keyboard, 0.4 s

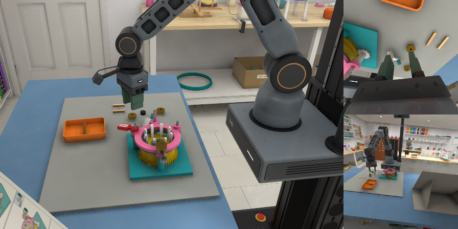R -106 485 875, 1 100 -1, -59 2 81, 38. Base. Camera 573, 1 52 86, 100 -3 0

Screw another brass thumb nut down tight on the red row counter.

> a9 f33 w23 q12
